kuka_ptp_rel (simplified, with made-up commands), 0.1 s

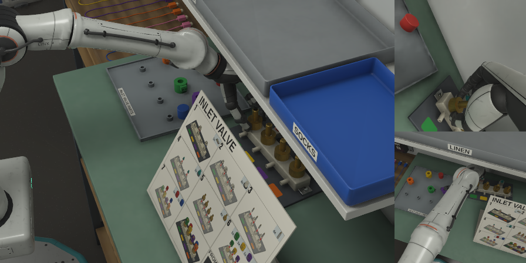R joints -4 22 90 -15 28 -32, 787 24 61, 21 -36 -91, 89 45 2, 17, tips 20 39 176, 22 92 178, 9 62 102, -14 57 91, -31 56 83. Torso joints 320. Base. Camera 407 -1131 1130, 14 72 -68, 98 -22 -3

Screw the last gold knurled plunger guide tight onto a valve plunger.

PTP_REL {A1 -1.25, A2 0.52, A3 -0.69, A4 -8.32, A5 2.36, A6 10.14}
GRIP(1.6)
SET_middle({middle_x 0.0, middle_y 0.2, middle_z -1.7})
SET_ring({ring_x 0.1, ring_y -0.2, ring_z -2.4})
SET_little({little_x 0.0, little_y 0.8, little_z -1.4})
